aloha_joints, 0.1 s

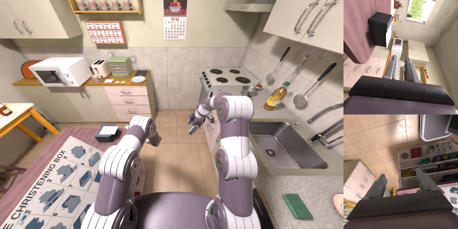R joints 3 47 -10 95 -151 -52 71, 530 -126 1040, 2 38 -92, -100 4 -1, 80. L joints -13 53 30 82 78 -87 -105, 540 303 1018, 42 91 1, 0 -1 100, 23. Torso joints 763. Base. Camera 26 -2 1643, 72 0 -69, -1 -100 0
[-0.223, 0.918, 0.519, 1.436, 1.362, -1.521, -1.832, 0.25, 0.046, 0.812, -0.171, 1.655, -2.636, -0.907, 1.231, 0.85, 0.763, 0.000, 0.000, 0.000]

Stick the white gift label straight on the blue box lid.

[-0.111, 1.001, 0.533, 1.384, 1.234, -1.503, -1.782, 0.25, 0.046, 0.812, -0.171, 1.655, -2.636, -0.907, 1.231, 0.85, 0.763, 0.000, 0.000, 0.000]
